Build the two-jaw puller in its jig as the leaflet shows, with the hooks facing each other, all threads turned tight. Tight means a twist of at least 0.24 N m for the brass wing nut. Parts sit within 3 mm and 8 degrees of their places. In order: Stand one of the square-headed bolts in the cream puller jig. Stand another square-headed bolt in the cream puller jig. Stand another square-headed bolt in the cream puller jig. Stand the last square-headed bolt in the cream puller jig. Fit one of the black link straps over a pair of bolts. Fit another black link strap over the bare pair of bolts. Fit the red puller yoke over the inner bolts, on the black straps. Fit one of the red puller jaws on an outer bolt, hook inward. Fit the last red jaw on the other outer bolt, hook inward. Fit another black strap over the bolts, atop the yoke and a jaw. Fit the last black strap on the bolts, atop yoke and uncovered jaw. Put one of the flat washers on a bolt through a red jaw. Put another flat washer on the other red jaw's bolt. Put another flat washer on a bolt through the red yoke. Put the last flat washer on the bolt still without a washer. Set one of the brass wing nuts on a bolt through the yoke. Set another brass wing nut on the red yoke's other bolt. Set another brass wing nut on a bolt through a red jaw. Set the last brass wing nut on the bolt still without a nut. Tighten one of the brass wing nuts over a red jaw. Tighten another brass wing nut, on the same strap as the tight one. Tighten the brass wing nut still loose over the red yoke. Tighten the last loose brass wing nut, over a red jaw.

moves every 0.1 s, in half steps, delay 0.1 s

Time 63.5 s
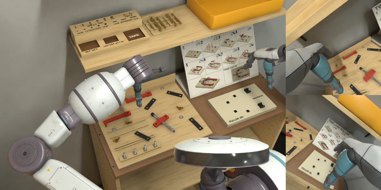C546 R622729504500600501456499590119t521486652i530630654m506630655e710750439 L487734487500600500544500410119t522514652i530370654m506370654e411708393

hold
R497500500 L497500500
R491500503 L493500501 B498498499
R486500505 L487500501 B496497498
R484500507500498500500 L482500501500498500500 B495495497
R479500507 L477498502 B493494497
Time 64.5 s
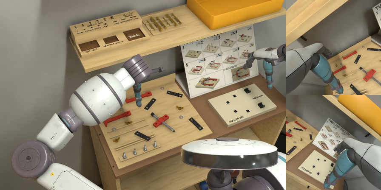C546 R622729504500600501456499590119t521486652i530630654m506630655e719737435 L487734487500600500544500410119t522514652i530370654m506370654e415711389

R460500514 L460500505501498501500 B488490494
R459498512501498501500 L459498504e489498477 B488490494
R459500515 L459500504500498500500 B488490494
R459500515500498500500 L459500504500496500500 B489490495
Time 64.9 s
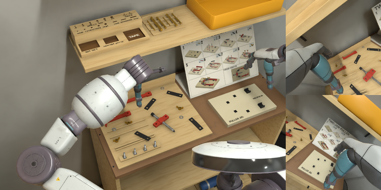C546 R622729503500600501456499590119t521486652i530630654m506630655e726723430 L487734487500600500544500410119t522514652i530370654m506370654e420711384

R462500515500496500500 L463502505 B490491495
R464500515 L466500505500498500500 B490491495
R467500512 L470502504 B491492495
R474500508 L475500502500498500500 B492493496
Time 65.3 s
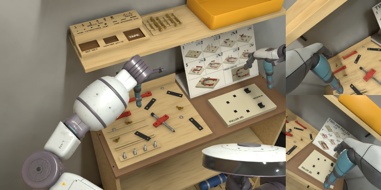C546 R622729503501600500456500590119t521486652i530630654m506630655e729710427 L487734487500600500544500410119t522514652i530370654m506370654e424713381

R480500508501498501500 L480500503 B494495497
R484500507 L484500501 B496496498
R490500504 L490500501 B498498499
R496500501 L494502503
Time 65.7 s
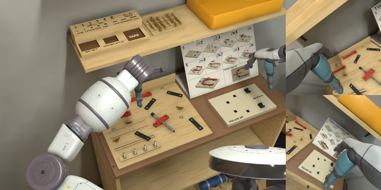C546 R623729503500600501456499590119t521486652i530630654m506630655e731706425 L488734487500600500544500410119t522514652i530370654m506370654e426714380

hold
hold
R500500500
hold
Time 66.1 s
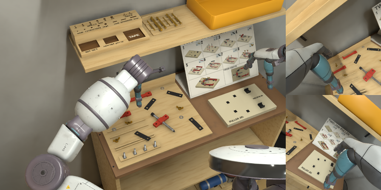C546 R622729503500600501456499590119t521486652i530630654m506630655e731706425 L487734487500600500544500410119t522514652i530370654m506370654e426714380

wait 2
L478494483
L454488461
L433480442500502500500
L422478434e467504415
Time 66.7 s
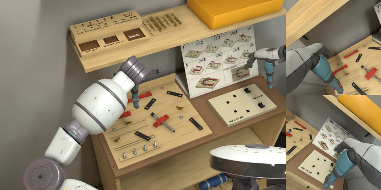C546 R622729503500600501456499590119t521486652i530630654m506630655e731706425 L481732482500600500544500410119t522514652i530370654m506370654e421715370

L416476431e469504408
L416476431499502499500e473510409
L416478434e477512411
L416476434500502500500e482510409
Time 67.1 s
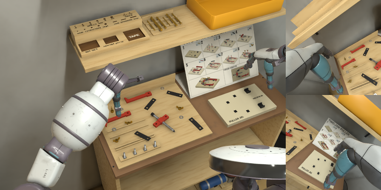C546 R622729503500600501456499590119t521486652i530630654m506630655e731706425 L463727467500600500542500409119t522514652i530370654m506370654e415717350

L416476431
L418478429500502500500
L416476431
L415478432
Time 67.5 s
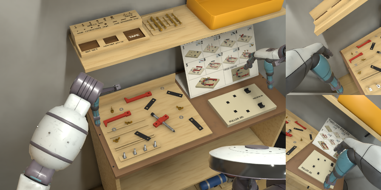C546 R622729503500600501456499590119t521486652i530630654m506630655e731707425 L443722450500600501541501409119t522514652i530370654m506370654e413721331

L418478432497502500500e500508428
L418478432e503504428
L418476432
L422478434500502500500
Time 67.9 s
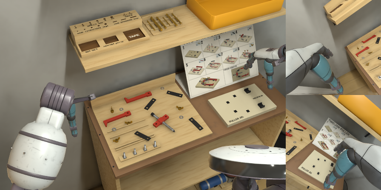C546 R622729503500600501456499590119t521486652i530630654m506630655e731707425 L425717435500600500540500408119t522514652i530370654m506370654e413723316

L433482445
L450488460
L475492480
L493498496
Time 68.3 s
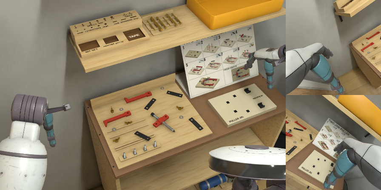C546 R622729503500600501456499590119t521486652i530630654m506630655e731707425 L414714426501600501539500408119t522514652i530370654m506370654e414725308

hold
hold
hold
hold
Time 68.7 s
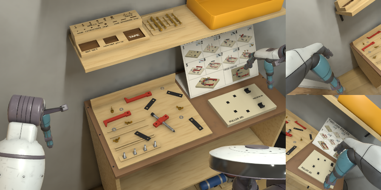C546 R622729503500600501456499590119t521486652i530630654m506630655e731706425 L414714426500600500539500408119t522514652i530370654m506370654e414725309

R501500499
R503502500
R506502500499502501500
R507504499
R507504499500504503500e506508494
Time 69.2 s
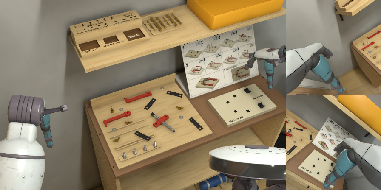C546 R623730503500600500457500590119t521486652i530630654m506630655e731708425 L414714426500600500539500408119t522514652i530370654m506370654e414725309

R508504500500504503500e506504492
R510506499497504503500e507510493
R511508497497504503500e507518496
R511508497499504504500e507518493
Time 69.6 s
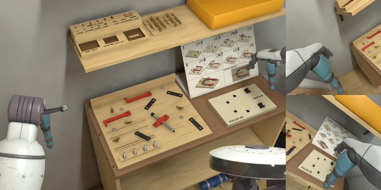C546 R625731503497600499460500591119t521486652i530630654m506630655e733711424 L414714426500600500539500408119t522514652i530370654m506370654e414725309

R511508497499504504500e507518493
R511510497499506504500e507524496
R510512499497506506500e507524496
R509514497497504506500e506526497 L500500500
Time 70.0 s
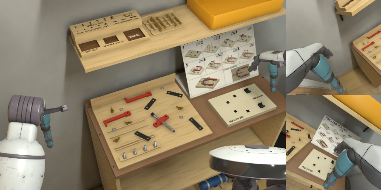C546 R627733502493600498463499593119t521486652i530630654m506630655e735716422 L414714426500600500539500408119t522514652i530370654m506370654e414725309

R509514497496504504500e507524496
R507516496494506506500e507526496
R506514494496506507500e506530497
R503514494496504507500e506536500
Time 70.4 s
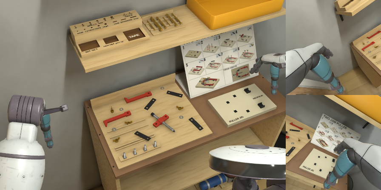C546 R629736501488599495467501594119t521486652i530630654m506630655e736722422 L414714426500600500539500408119t522514652i530370654m506370654e414725309

R499518496496504507500e503534503
R496520496496504507500e500536506
R493518496496504507500e500534506
R490518496496502507500
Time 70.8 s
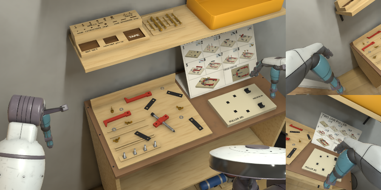C546 R628740500483598493469502595119t521486652i530630654m506630655e736730423 L414714426500600500539500408119t522514652i530370654m506370654e414725309

R486516494496502507500e496536510 Le501500501
R482518493494502508500e494538514
R476516493494500508500e491540520
R473520493494500506500e487538521 Le503498500
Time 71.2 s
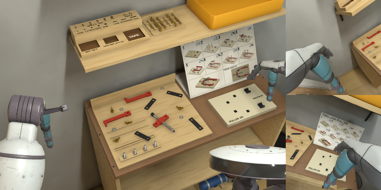C546 R624744498477597489470504595119t521486652i530630654m506630655e735739426 L414714426500600500539500408119t522514652i530370654m506370654e414726309

R470514492496500507500
R466512491496498507500
R462512489496498507500e481538529
R458510491496496504500e475526535
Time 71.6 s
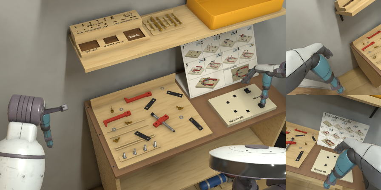C546 R617746497473595486469505595119t521486652i530630654m506630655e731746431 L414714426500600500539500408119t522514652i530370654m506370654e414725309

R453510489496496504500e475524535
R452506488497496506500e473522535
R449504485497494503500e473518538
R448500484497494503500e471514539
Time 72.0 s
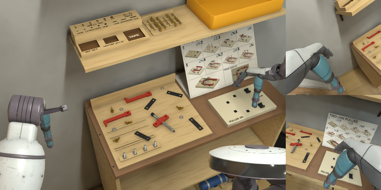C546 R607748494470594482466507594119t521486652i530630654m506630655e725751440 L414714426500600500539500408119t522514652i530370654m506370654e414725309

R445500484497494503500e465512542
R445500484499494501500e467510540
R445498481500494500500e467504540
R445496478500492500500e463500542
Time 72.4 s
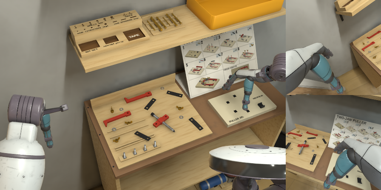C546 R594748490470593480461508592119t521486652i530630654m506630655e718753449 L414714426500600500539500408119t522514652i530370654m506370654e414725309

R445494478500492500500e461492540
R445494478501492499500e461490540
R445492475503492497500e461486540
R447492474503494497500e460482539
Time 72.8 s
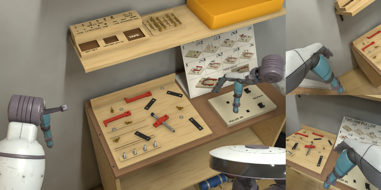C546 R582747484473594479456508589119t521486652i530630654m506630655e709751458 L414714426500600500539500408119t522514652i530370654m506370654e414725309

R451490475503494497500e460478536
R454492472504492496500e463476533
R455492474506494494500e460470533
R458492474506494494500e463470531
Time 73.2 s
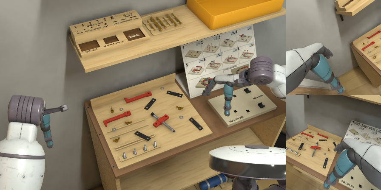C546 R574745479477595480452507588119t521486652i530630654m506630655e700745466 L414714426500600500539500408119t522514652i530370654m506370654e414725309

R461492474504494493500e464468529
R464492474504494493500e464464526
R465492475506496494500e469462522
R469494477507496493500e467464521
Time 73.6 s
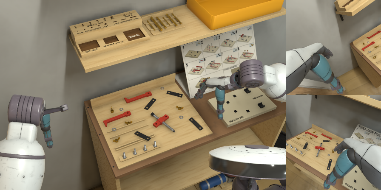C546 R565744474483597483449506586119t521486652i530630654m506630655e692738471 L414714426500600500539500408119t522514652i530370654m506370654e414725309

R472494477507496493500e469466519
R473494478507496493500e471462517
R476496481507498493500e474460514
R478496483507498493500e476462512
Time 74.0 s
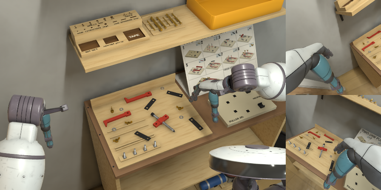C546 R560742470488599488447504585119t521486652i530630654m506630655e685729475 L414714426500600500539500408119t522514652i530370654m506370654e414725309

R482496484506498494500e476468510
R485496484506498494500e476464507
R486498486506498494500e477464505
R487498487506498494500e482472507
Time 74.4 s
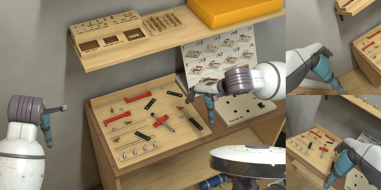C546 R556742466493599492446503584119t521486652i530630654m506630655e680722477 L414714426500600500539500408119t522514652i530370654m506370654e414725309

R487496490506498494500e483474505
R492498491506500494500e482474504
R493498493504500496500e489472500
R493498493504500496500e487476501
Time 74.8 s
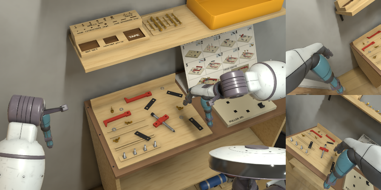C546 R554742464498600497446501584119t521486652i530630654m506630655e677716478 L414714426500600500539500408119t522514652i530370654m506370654e414725309

R494498494e490482501
R496498496503500497500e493486501
R499500496e494490500
R499500496501500499500e494492500
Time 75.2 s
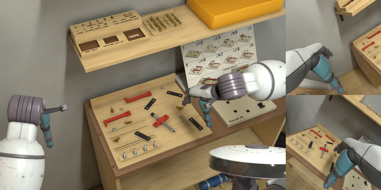C546 R553741463500600499446501584119t521486652i530630654m506630655e675713478 L414714426500600500539500408119t522514652i530370654m506370654e414725309

hold
hold
hold
Ri499500500m500498500
Ri497500500m500476498
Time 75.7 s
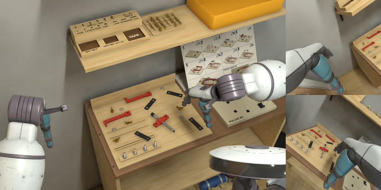C546 R553741463500600499446500584119t521486652i529630654m506629654e675712478 L414714426500600500539500408119t522514652i530370654m506370654e414725309

Ri494500500m500446482
Ri493500499m502433454
Rm503451448
Rm502479463
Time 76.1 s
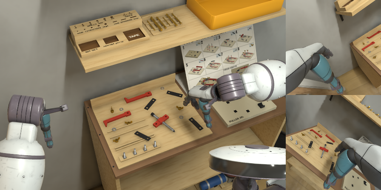C546 R553741463500600499446500584085t521486652i522626654m508557606e675712478 L414714426500600500539500408119t522514652i530370654m506370654e414725309

Rm501495485
Rm500498492
Ri499499500m500499494
R487510501503494500500t500503501i499496500
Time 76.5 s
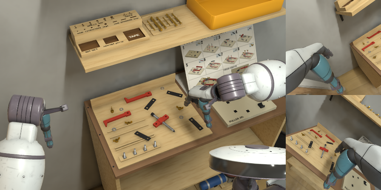C546 R553741463500600500446500584082t521486652i522623655m508554594e675712478 L414714426500600500539500408119t522514652i530370654m506370654e414725309

R469524500504486501500t500507501i500493500
R448540501503478503500t500510501i500493499
R434552500501472504500t500511501i500493499
R425558500503468506500t500510500i500493499e463538519
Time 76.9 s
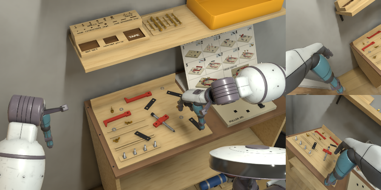C546 R541750463498600501432498573065t522498653i521613655m508554593e668718481 L414714426500600500539500408119t522514652i530370654m506370654e414725309

R424560502504468507500t500510500i500492500
R424560499504466507500t500511500i500490496
R424560499504466507500t500510499i501489491
R424560502504468507500t500510493i502490485
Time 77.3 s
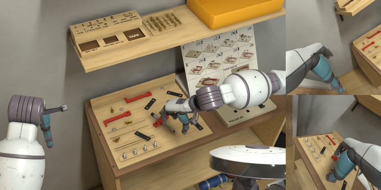C546 R524763463494600504416493554045t522511653i522599648m508554593e659727485 L414714426500600500539500408119t522514652i530370654m506370654e414724308

R425558500504468507500t502510486i503491484e459542512
R438552499503472506500t502510483i502491490
R455542499501480504500t502506487i502491496
R476528501501490504500t500507492i501490499
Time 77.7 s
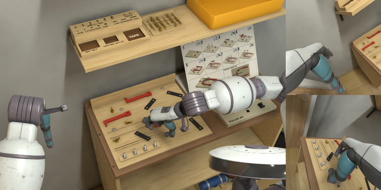C546 R512772463492600504408491539029t524522636i525589635m508554593e650735488 L414714426500600500539500408119t522514652i530370654m506370654e414725309

R492512500t500508497i501495500
R499502501t500510499i501495500
Rt500508500i500497500
Rt500503500i500497500
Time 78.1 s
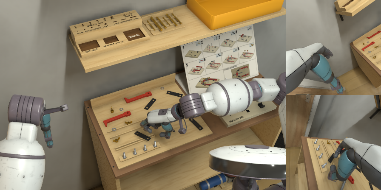C546 R511774463490599504408489537015t524532634i526581635m508554593e650736488 L414714426500600500539500408119t522514652i530370654m506370654e414725309

Rt500501500
Rt500501500
Rt500503500
Rt500501499i500497499m500500499
Ri500499500m500501500
Rt500501499
Rt500502500i500501500
R500502497
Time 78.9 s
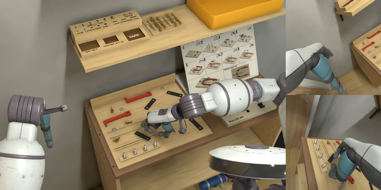C546 R511774463490599504408489537011t524536633i526579635m508555593e650736488 L414714426500600500539500408119t522514652i530370654m506370654e414725309

R499516487500498500500
R496534476500496500500
R495542477500496500500
R497540486e497518500
